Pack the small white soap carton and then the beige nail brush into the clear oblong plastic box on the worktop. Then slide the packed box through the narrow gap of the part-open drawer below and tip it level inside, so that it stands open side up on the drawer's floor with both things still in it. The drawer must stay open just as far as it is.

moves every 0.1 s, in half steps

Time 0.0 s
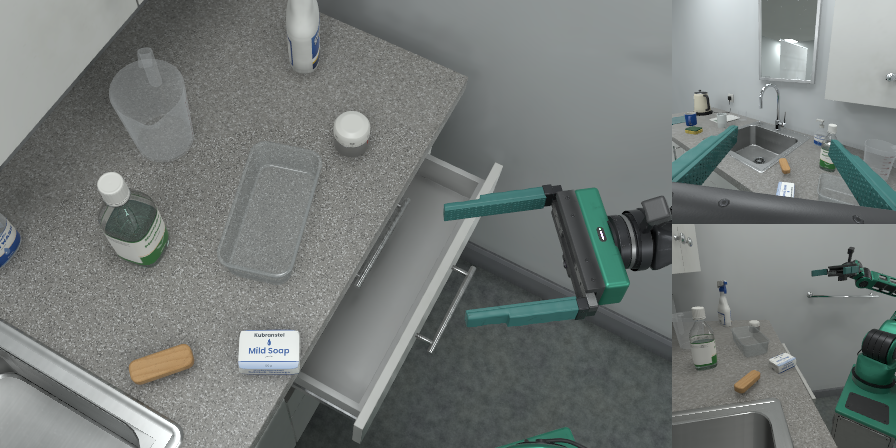C564 R532700333401507490490511599128e673723271

R501500497
R488512496501500494500
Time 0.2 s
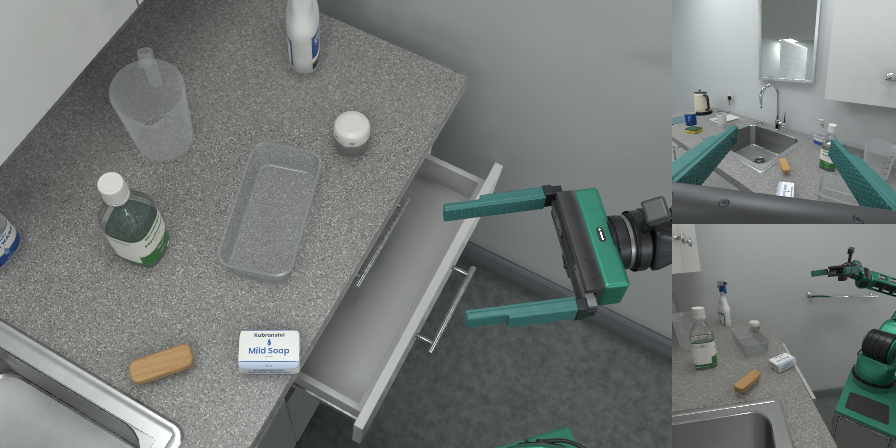C564 R532700333401508490490511599128e673723271

R464530495504498483500
R441550493506498472500
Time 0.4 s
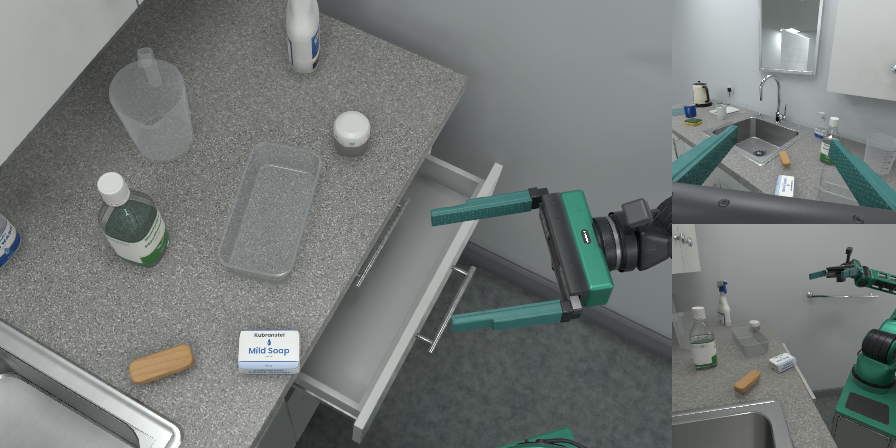C564 R527705332402515489490510599128e671719271

R427564494507498467500
R420572494508500464500
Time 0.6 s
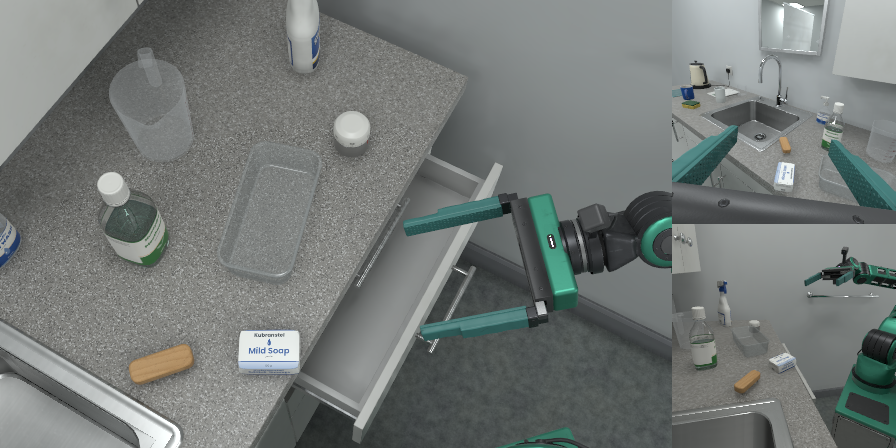C564 R521710332404525489491509599128e666709272

R421574495507500462500
R422572493507500462500
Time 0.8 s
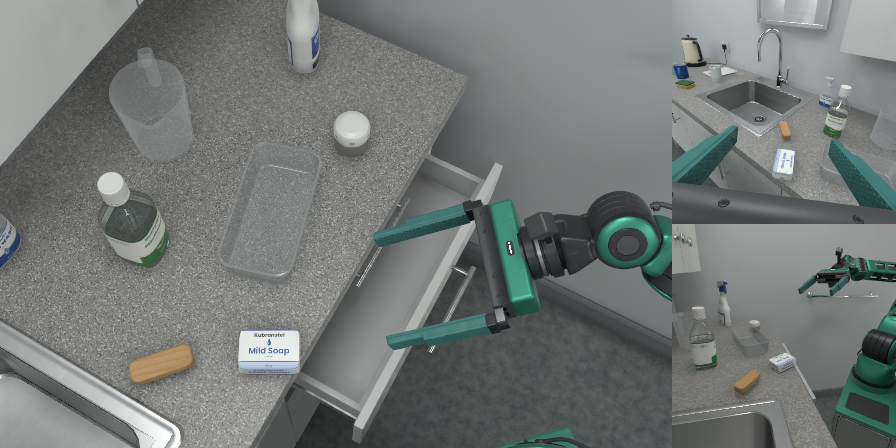C564 R510720332409541490492507599128e658698274

R423572494507500462460
R423570494507500462460
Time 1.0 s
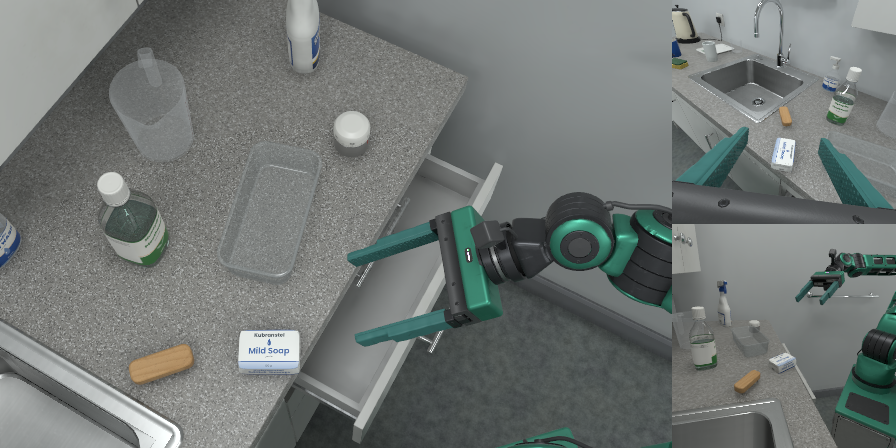C564 R504726331414550490492506600098e648688275

R423570494507500462484e376400548
R423572494507502462500e366408547
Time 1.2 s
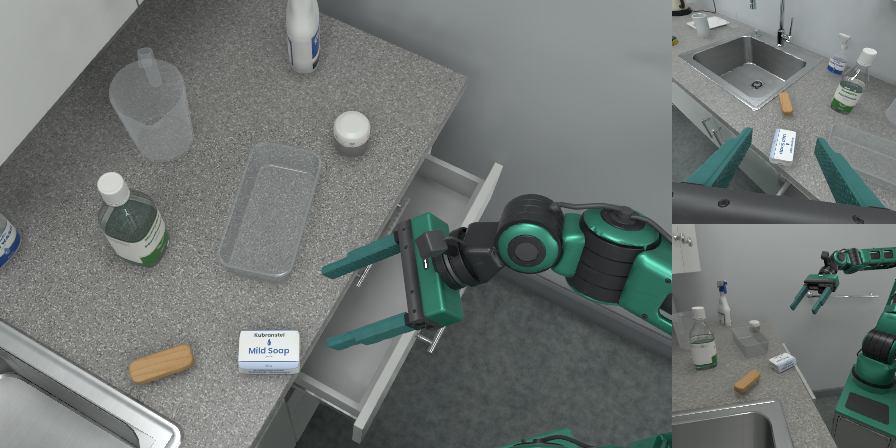C564 R496734331422562491493505600088e637678278

R423574494507502462500
R427576494507502467500
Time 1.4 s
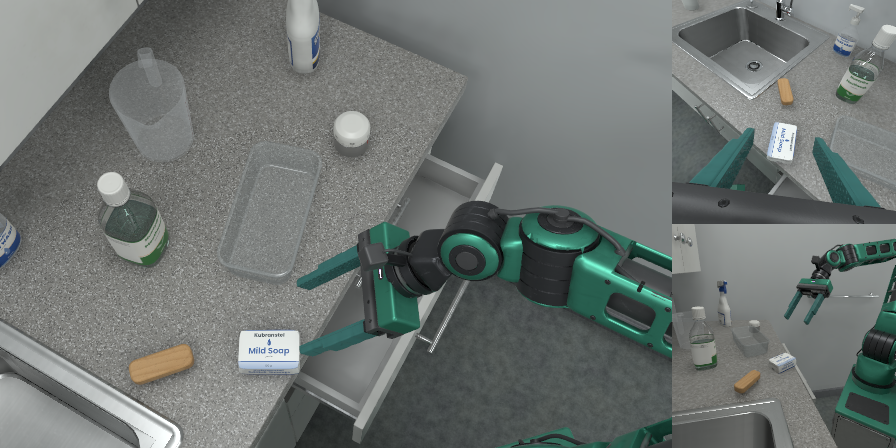C564 R486744331434575494494503600082e624670281

R437578495506500472500
R452572495503500482500
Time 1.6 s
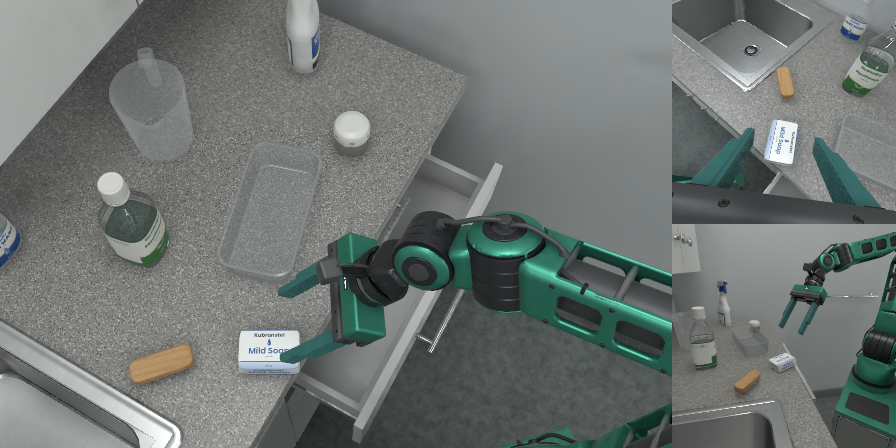C564 R479753331441581496494501600082e611664282

R468560494501500490500
R490532495501502497500
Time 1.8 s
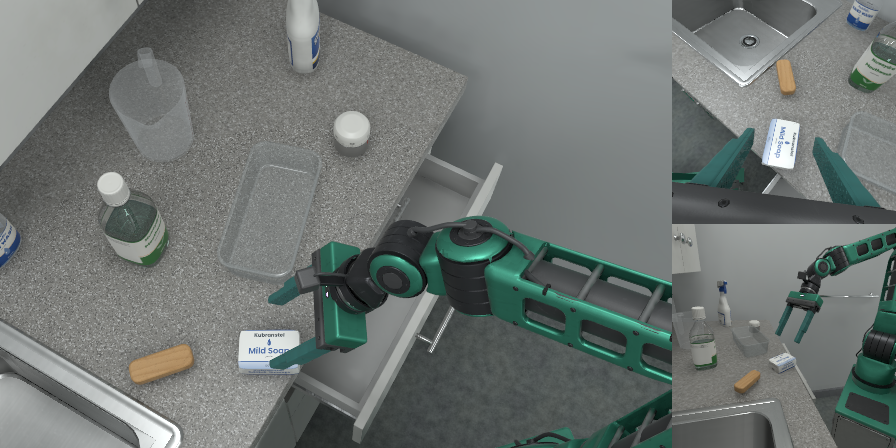C564 R477758330443582496494501600082e602661284

R497512495
hold
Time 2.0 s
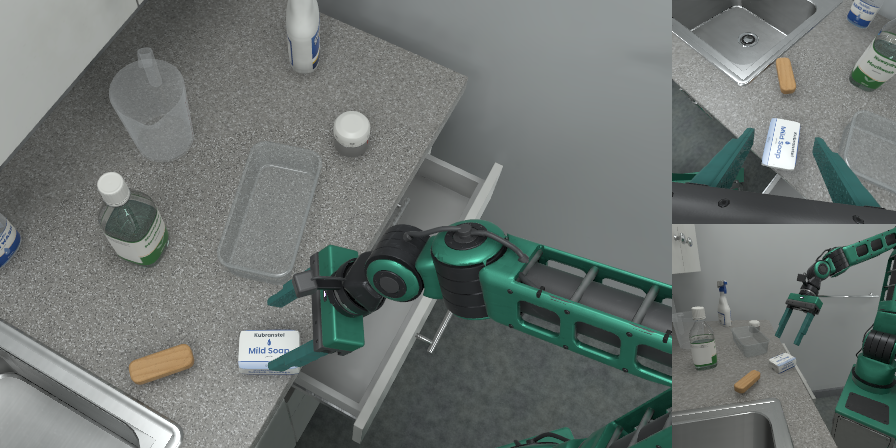C564 R477759330443582496495501600082e600660284

hold
hold
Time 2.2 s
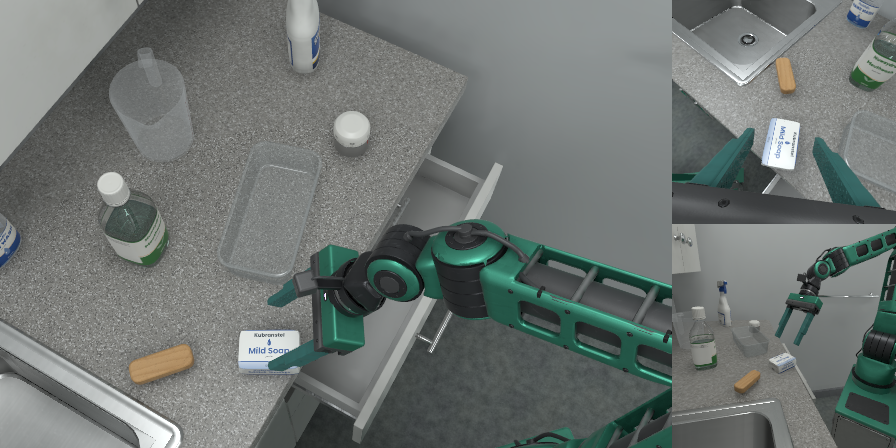C564 R477759330443582496495501600082e600660284

hold
hold
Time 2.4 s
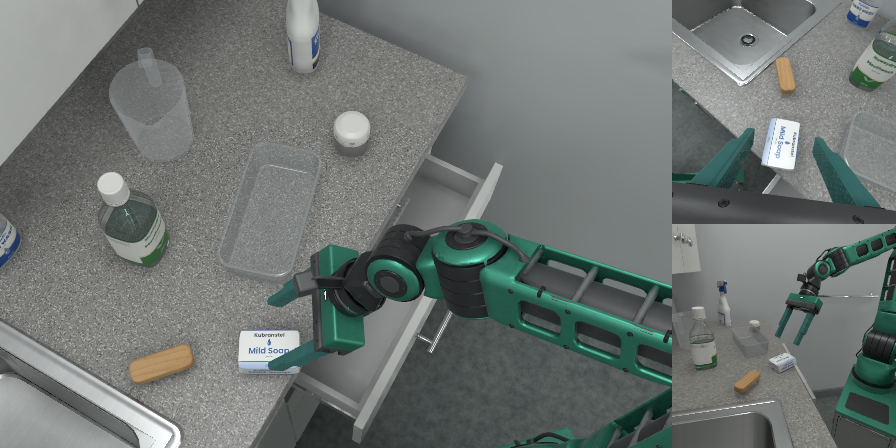C564 R477759330443582496495501600082e600660284

R500496493
R499496491
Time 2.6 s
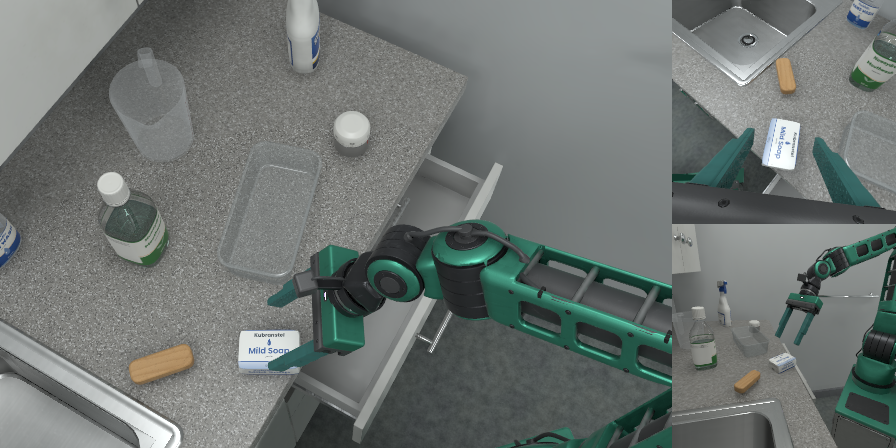C564 R477759330443582496495501600082e601660284

hold
hold
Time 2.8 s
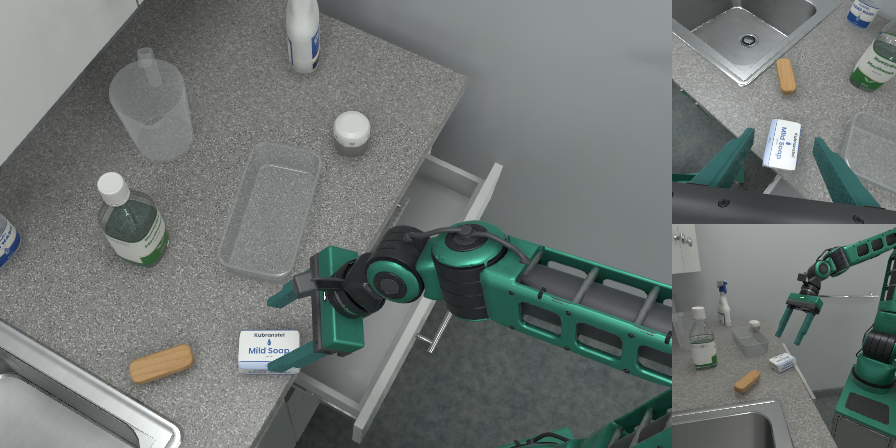C564 R477759330443582496495501600082e601660283

hold
R495522496500502500496
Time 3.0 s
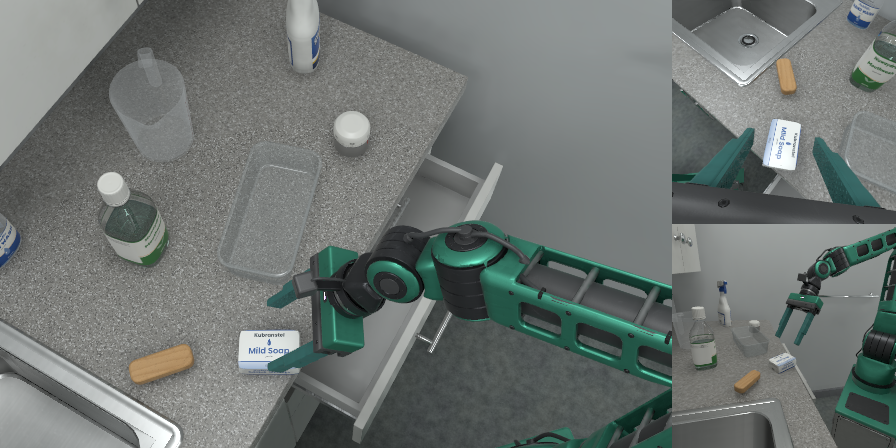C564 R477759330443582497495501600082e601660283

R488548496500506500500
R482564495500506500500
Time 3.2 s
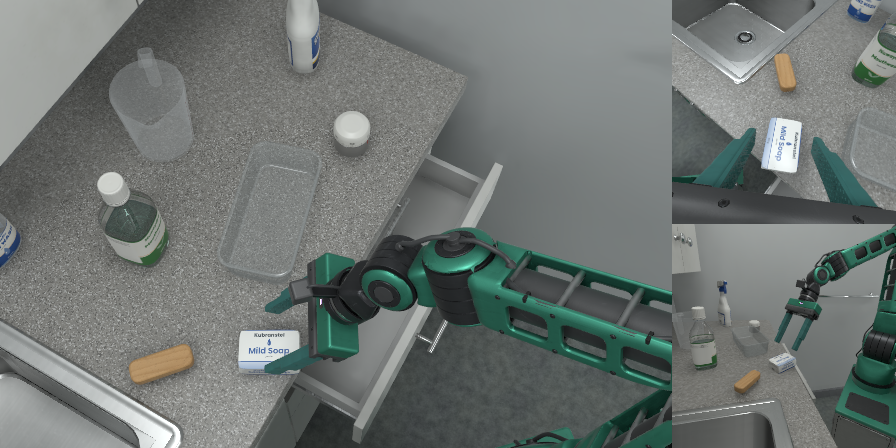C564 R475766330443582498498501600078e597659284

R482566495500506500500
R485560495
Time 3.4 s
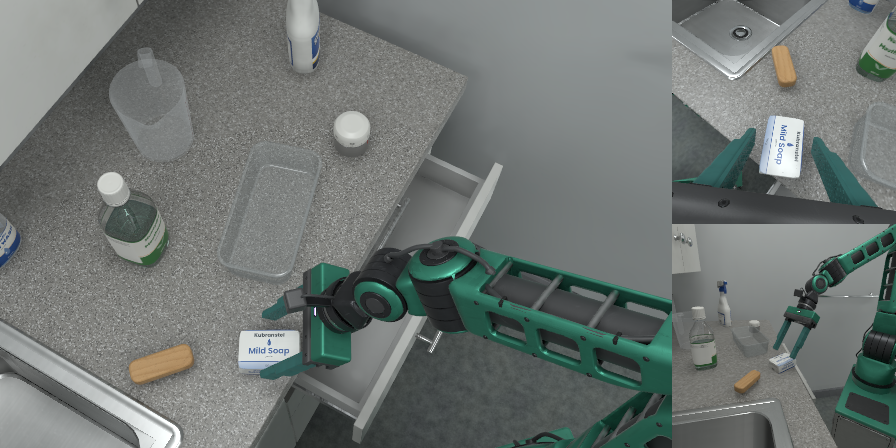C564 R473773330443582499499501600078e589658284

R487552494500502500496
R490540495
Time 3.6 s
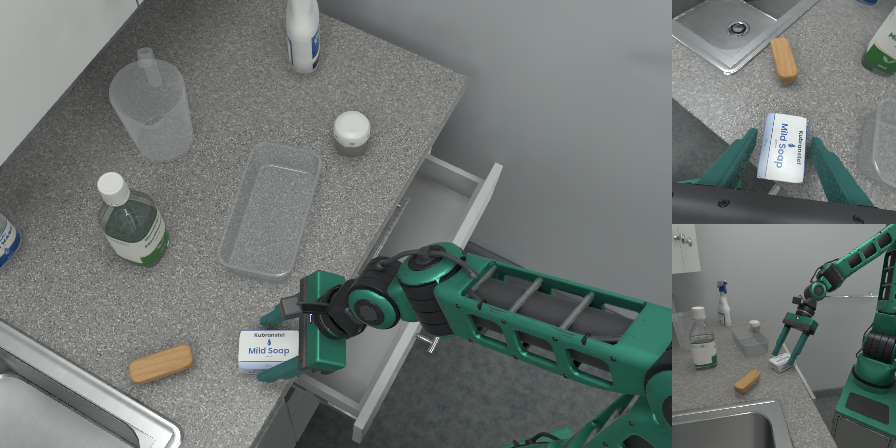C564 R472778330443582499500501600074e582656283

R492530495500500500496
R497516495
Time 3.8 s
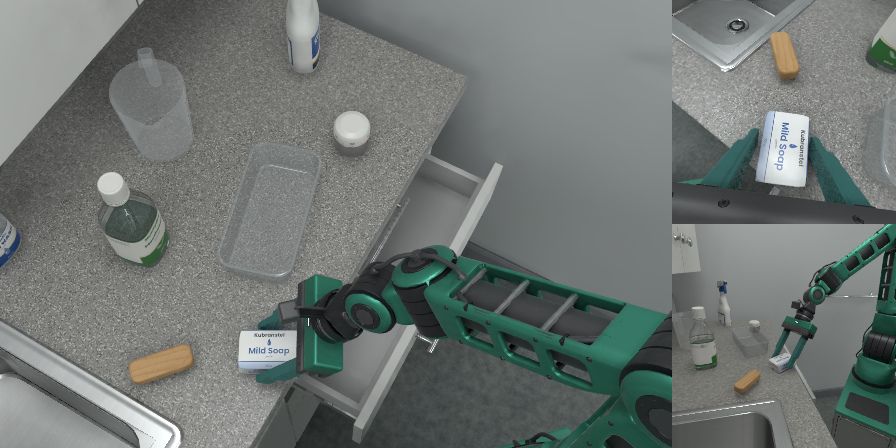C564 R471781330443582499500501600070e576656283

R500504496500500500496
hold
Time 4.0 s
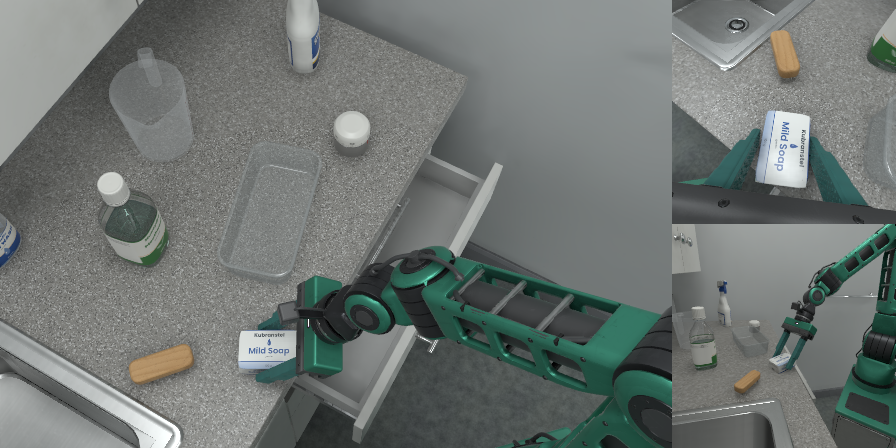C564 R471782330443582499500501600066e575656283

R500496496500500500496
hold
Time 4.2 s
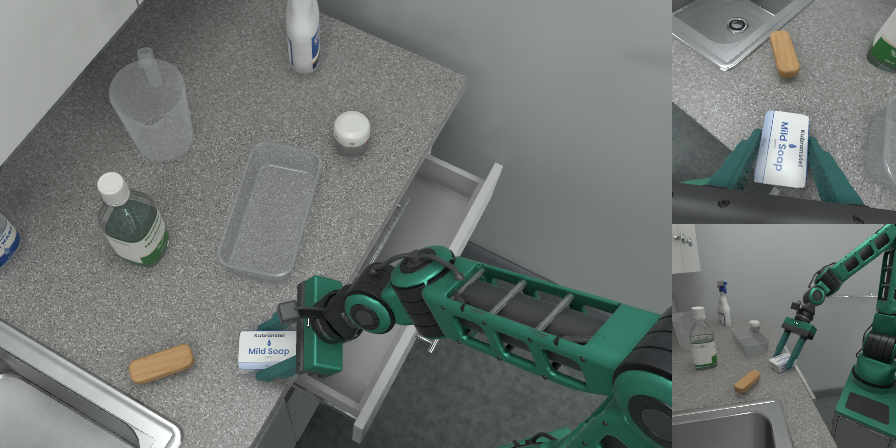C564 R471782330443582499500501600062e575656283

R501498494500500500495
R501498494
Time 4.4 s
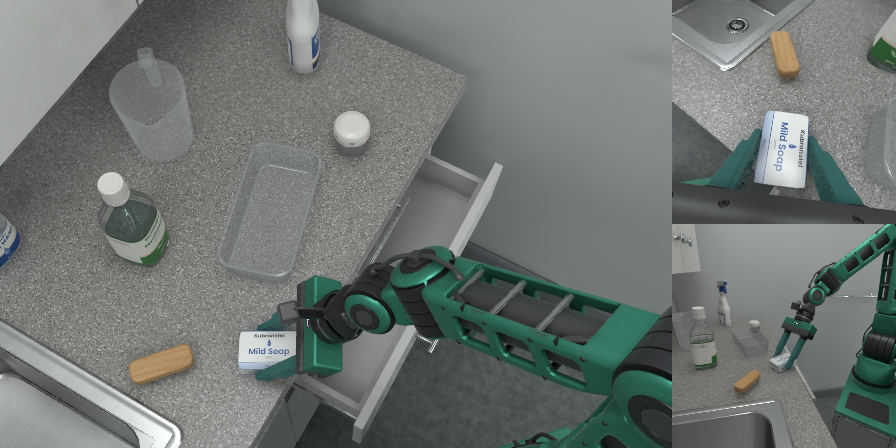C564 R471782330443582499500501600061e575656283

hold
hold
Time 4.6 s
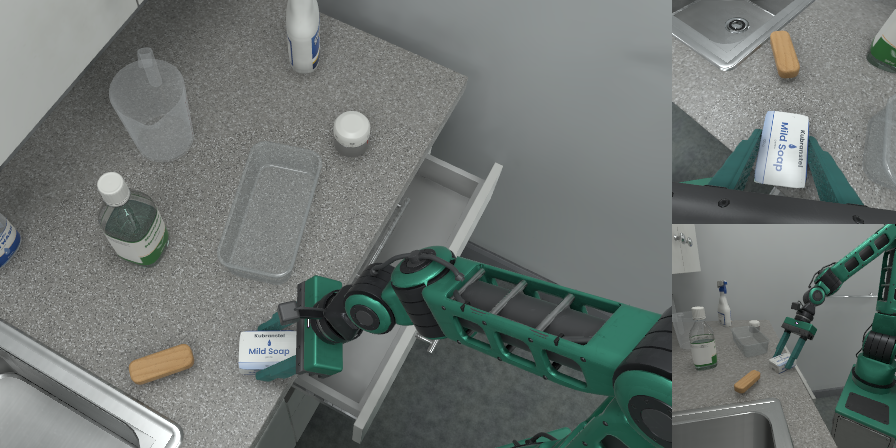C564 R471782330443582499500501600061e575656283

R507474496
R512448497e529502508
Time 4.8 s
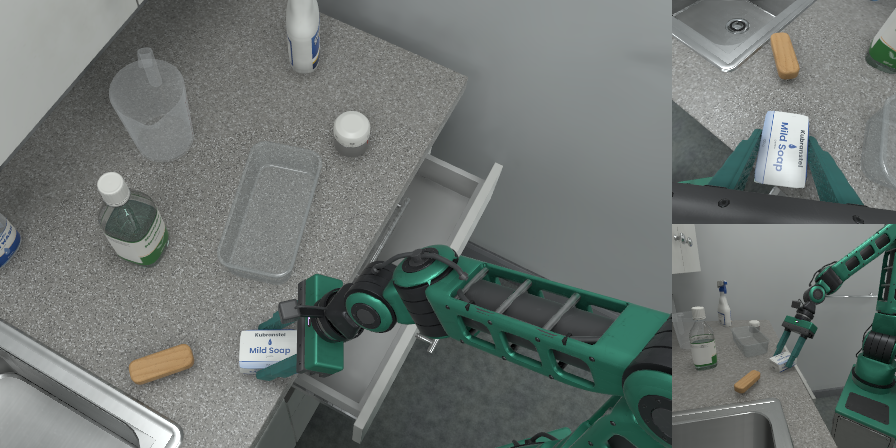C564 R472779330443582499500501600061e577656283

R516422506e551506510
R515412519e536506505
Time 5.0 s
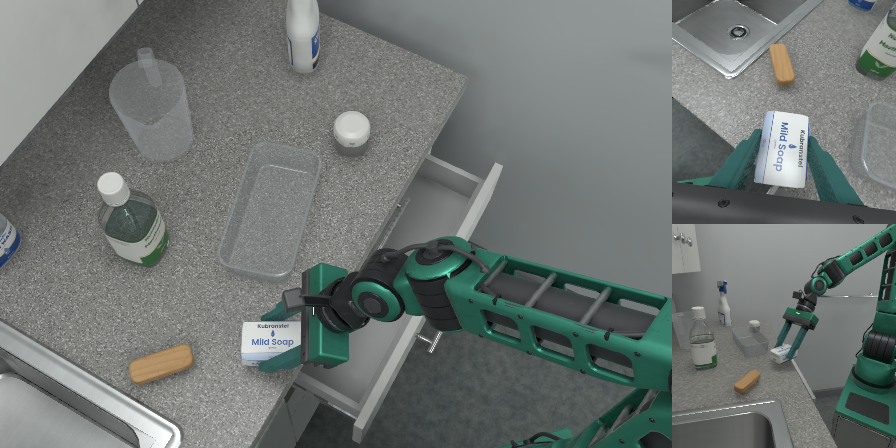C564 R473770332443582499500501600061e588657285

R508420547499502498500e487498499
R498440572499504498500
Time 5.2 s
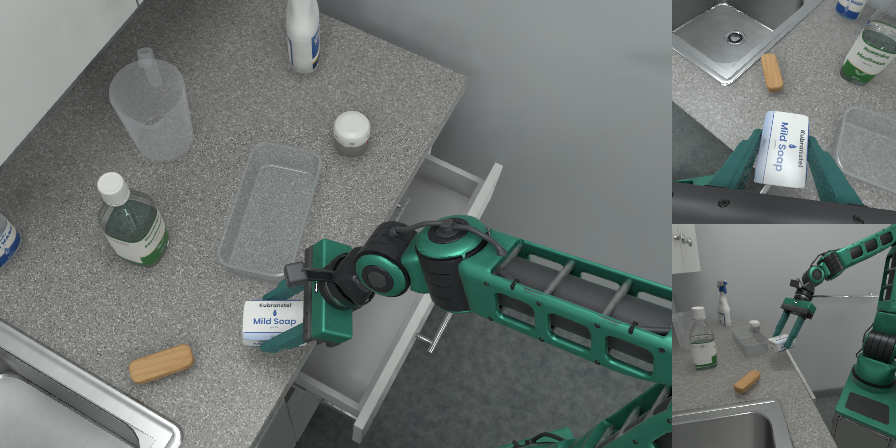C564 R474762338443582499501501600061e592658285

R488460590500510500500
R487472596501518502500
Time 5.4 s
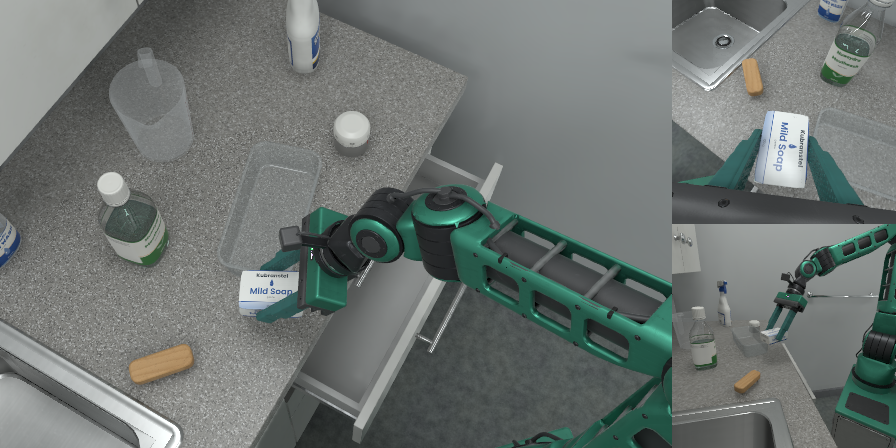C564 R472759348443582502505502600061e586657284

R485484600501520502500
R483490601501520502500
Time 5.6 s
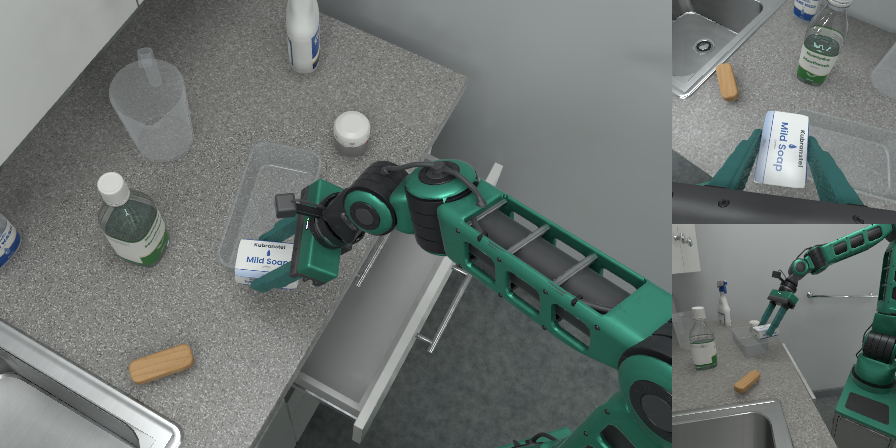C564 R471758360444582506512502599061e576656284

R483500593502518499500
R487508584502514499500
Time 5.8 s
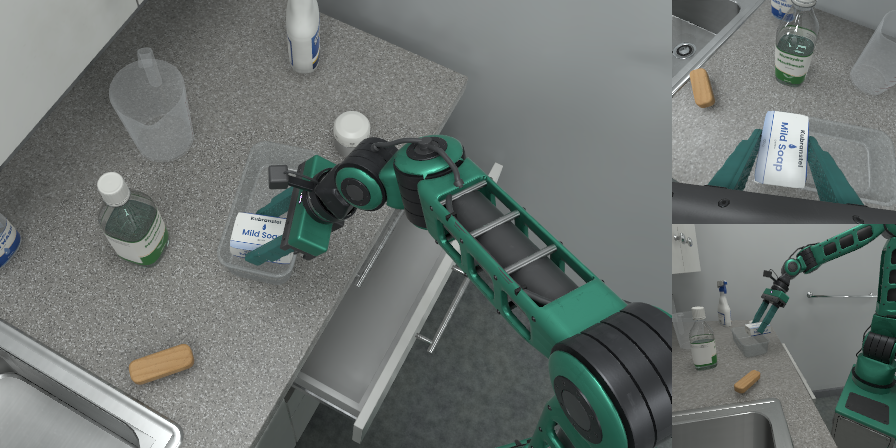C564 R469758367444582508517501599061e561656283

R492510566503510501500
R498506546501506502500e381530540
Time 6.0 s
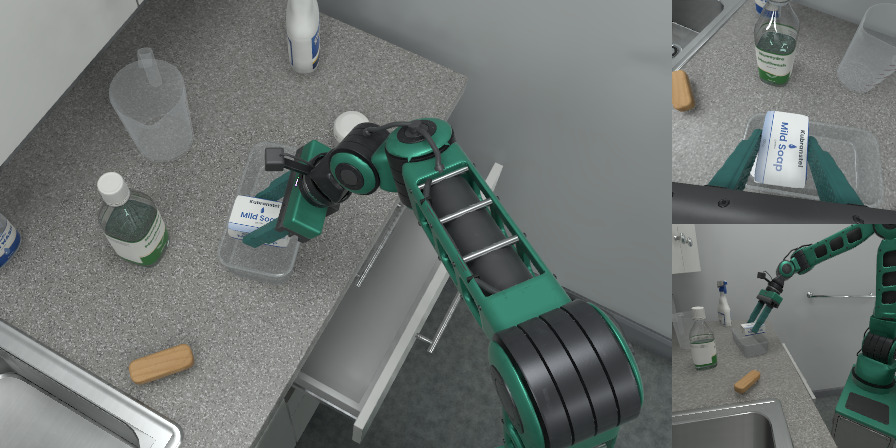C564 R468760376445583511521501598061e548658285

R500500522
hold
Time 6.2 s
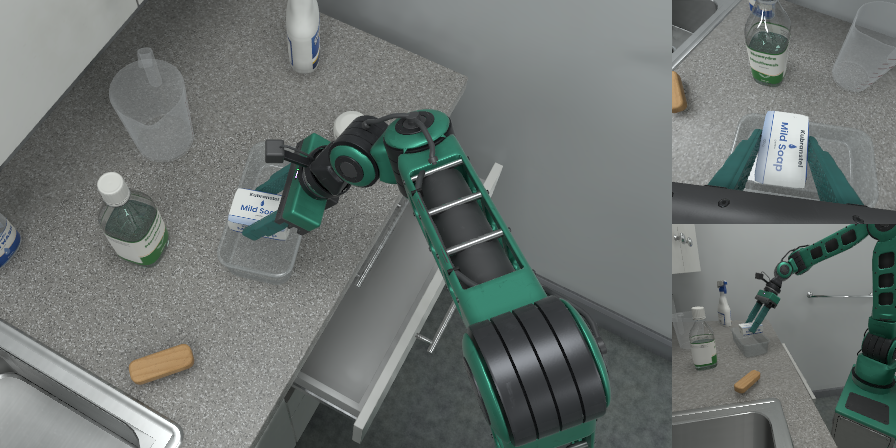C564 R468760379445582511522501598061e542659286

hold
hold
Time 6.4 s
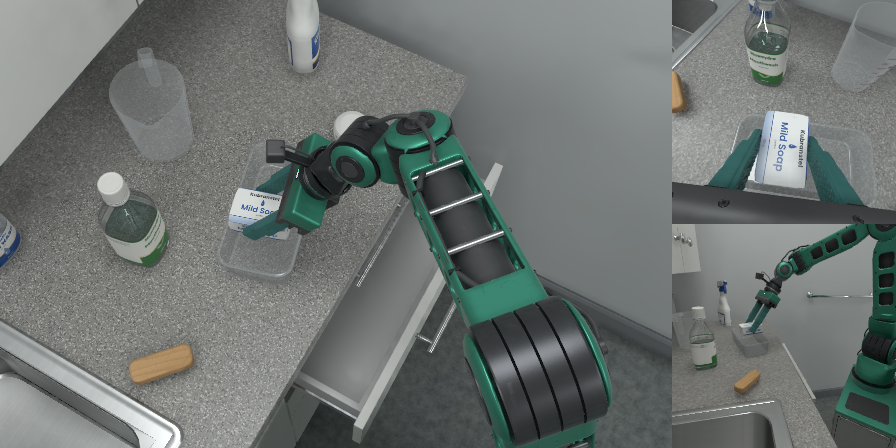C564 R468760379444582511522501598061e542659286

hold
hold
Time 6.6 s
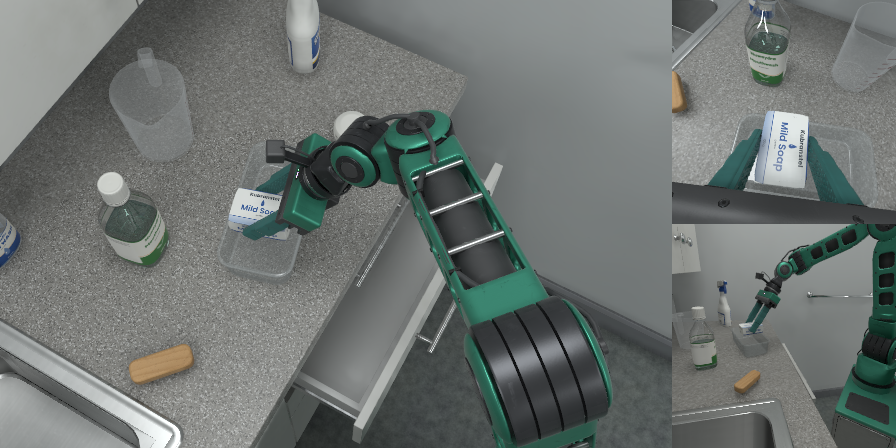C564 R468760379444582511522501598061e543659286

R500494496
R500492496
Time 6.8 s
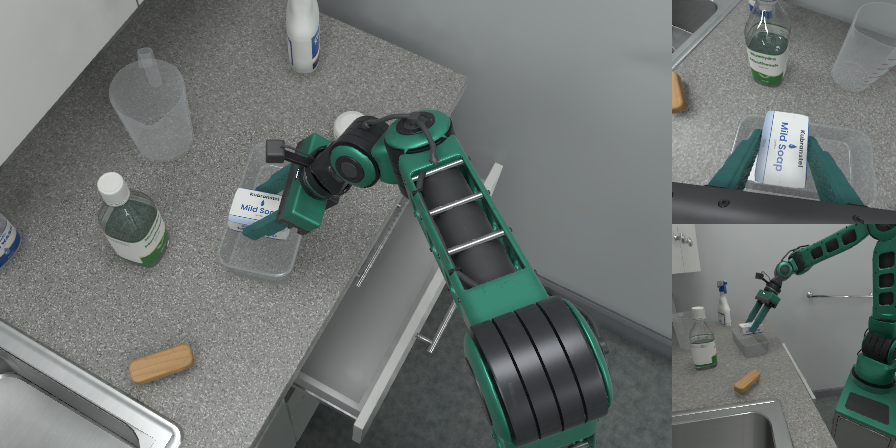C564 R468760379444582511522501598061e543659286

hold
hold
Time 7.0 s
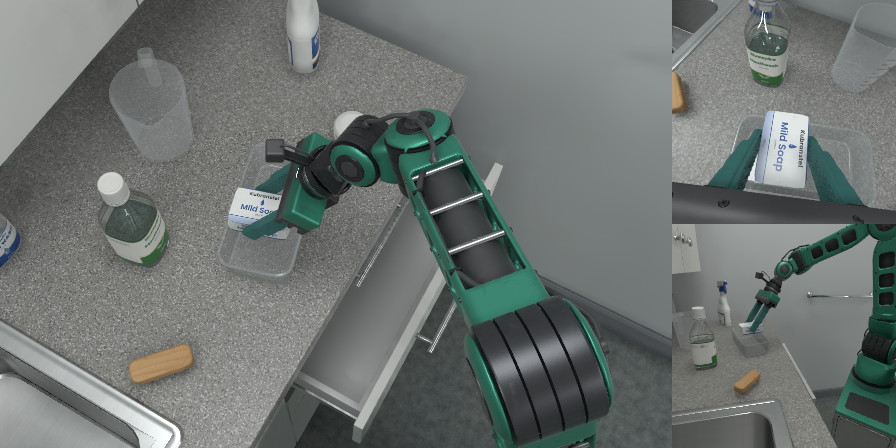C564 R468760379444582511522501598061e543659286

hold
R502520492
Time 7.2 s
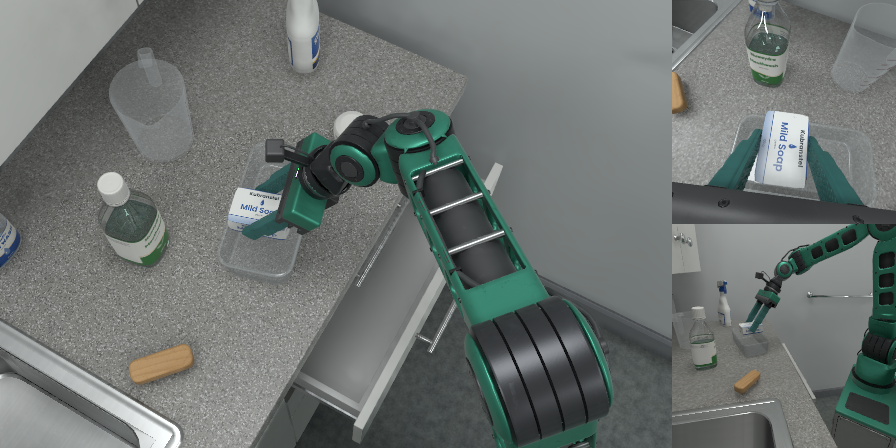C564 R468760379444582511522501598061e543659286

R501544490
R502558492
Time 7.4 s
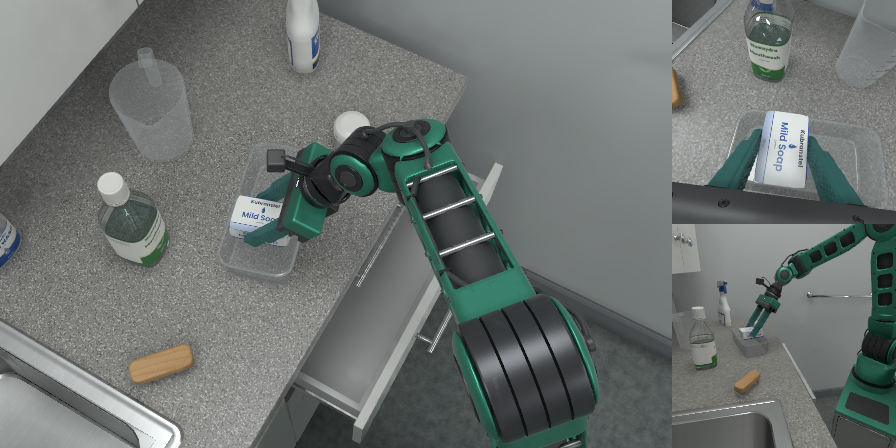C564 R468767378444582511522501598061e540660287

R503554493e421530536
R501552494
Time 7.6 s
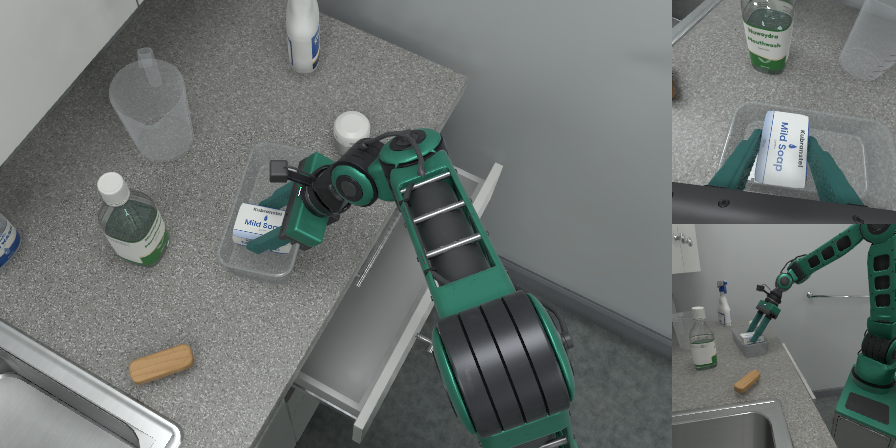C564 R468773378444582511522501598061e536661288

R500542493
R501534494
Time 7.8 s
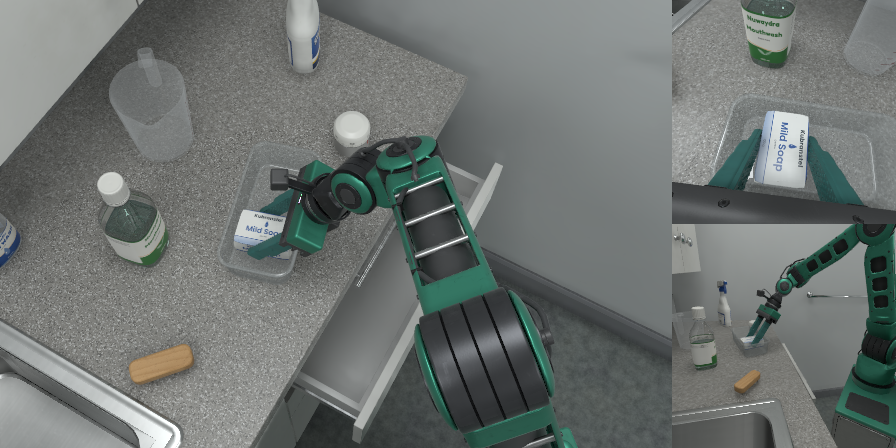C564 R468778378444582511522501598061e532662290

R500528496500500500510
R501512497500500500506
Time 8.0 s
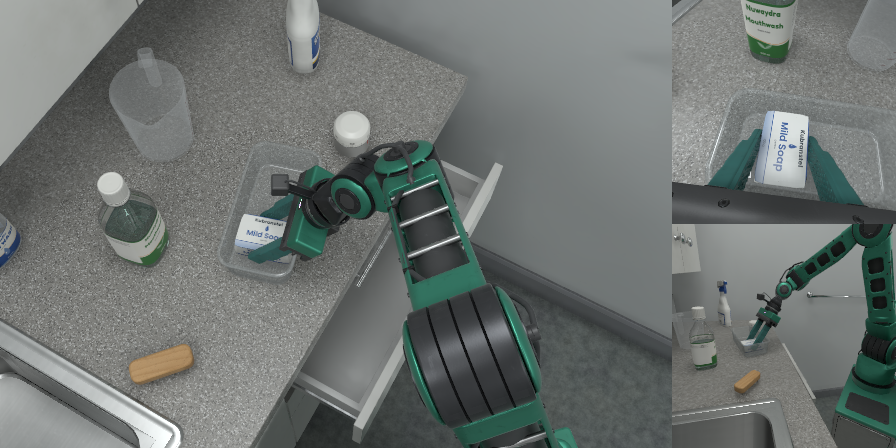C564 R468781378444582511522501598061e530663291

R501502497
R501498497502500499500
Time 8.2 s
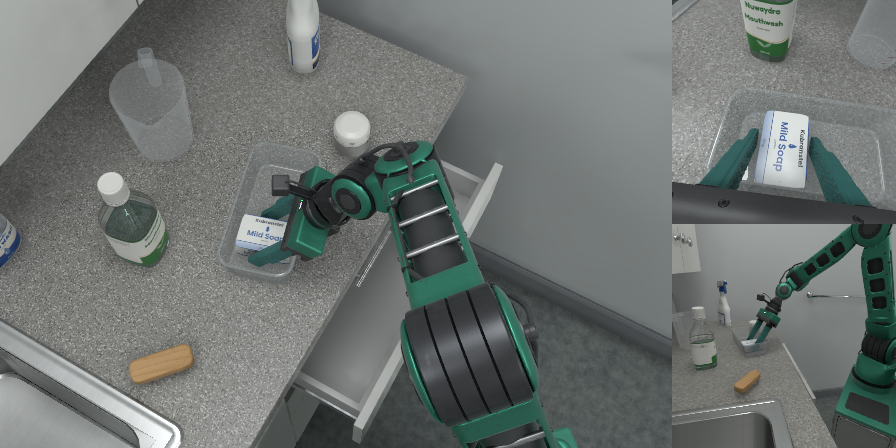C564 R468781378444582511522501598071e529664291

R500496496
hold
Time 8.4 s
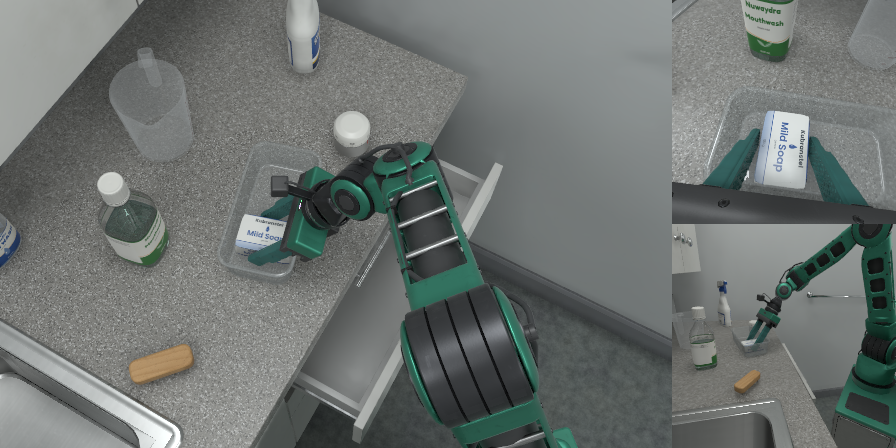C564 R468781378445582512522501598067e529664291

hold
hold
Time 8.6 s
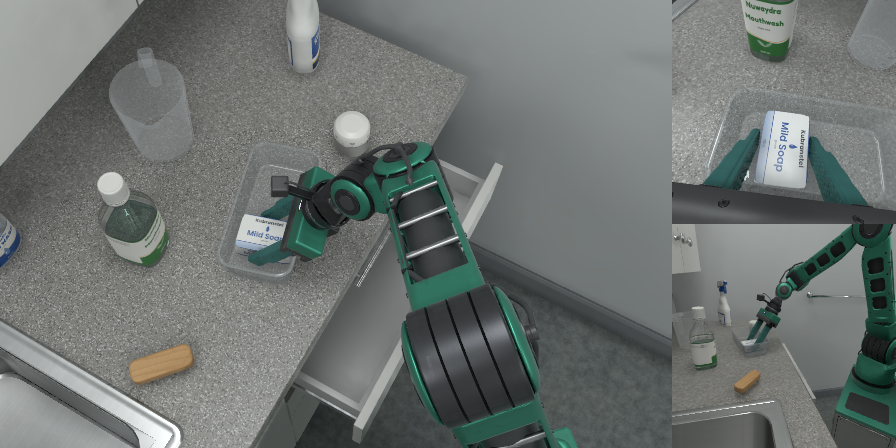C564 R468781378445582512522501598067e529664291

hold
hold
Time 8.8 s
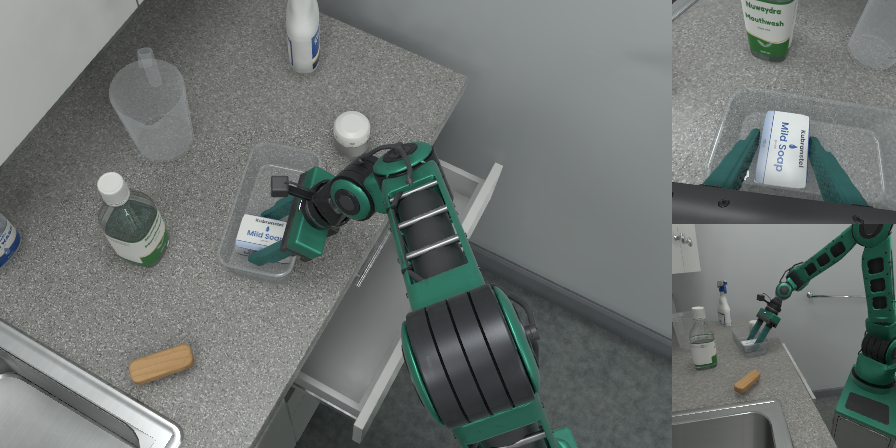C564 R468781378445582512522501598067e529664291

R501470497
R500442496e500500507
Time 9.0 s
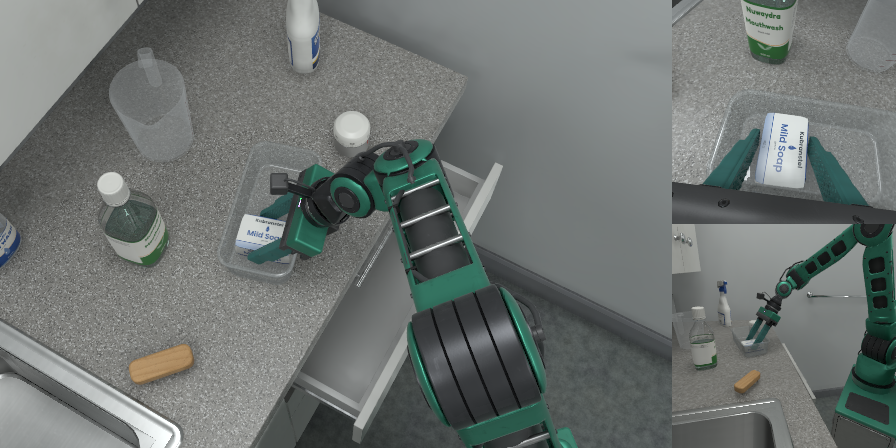C564 R468777378445582511522501598067e531663290

R498416494e515494498
R493408485501496502485e522492498
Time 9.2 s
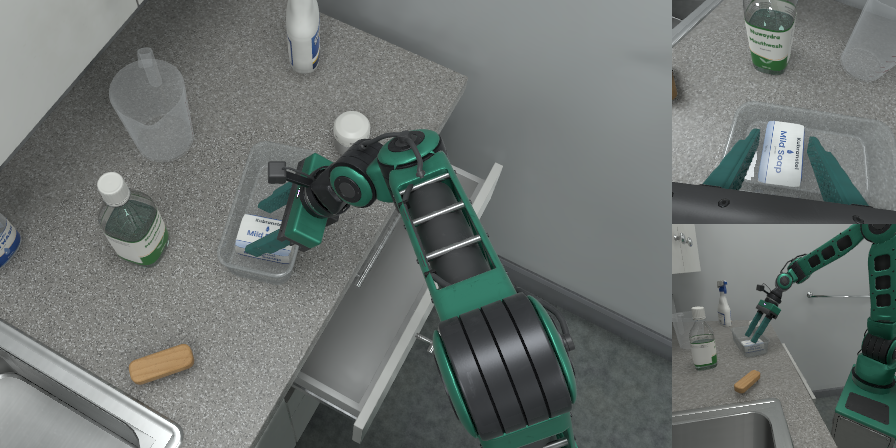C564 R468769377444582511521501598067e536661288

R479412459502486506500
R461426428501476509500
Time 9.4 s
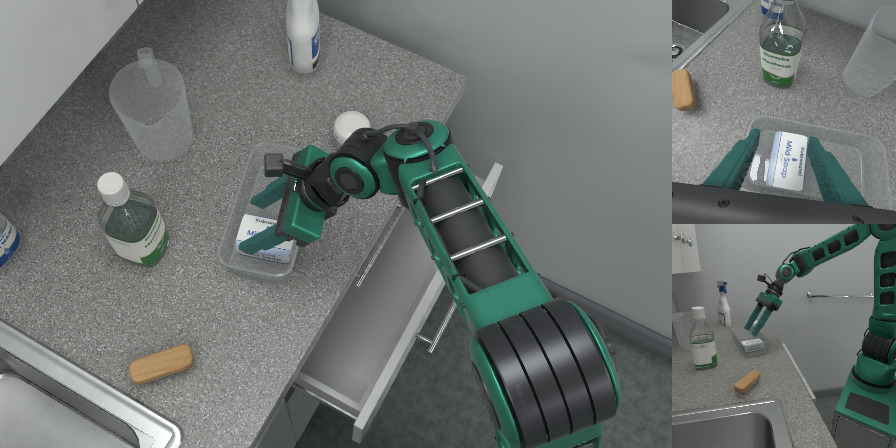C564 R465760373442581508515501599062e544659286

R449446405502468511500
R444460396503466512500
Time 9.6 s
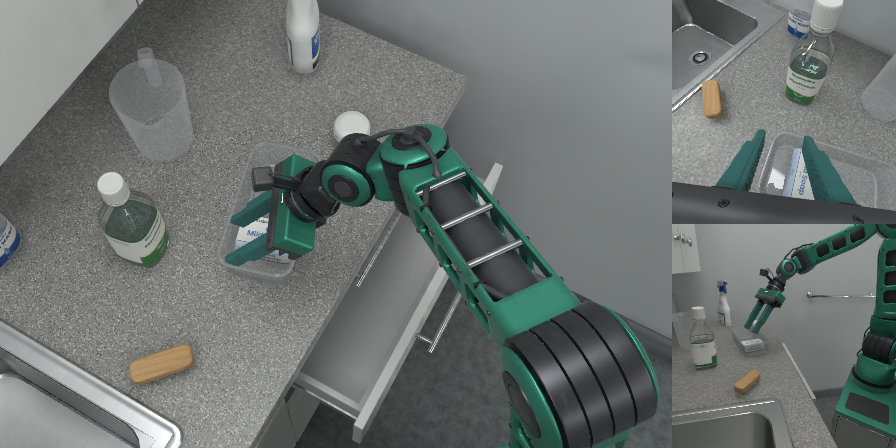C564 R459756363438579501503501600052e550657284

R442474394503466512500
R440482391501466513500
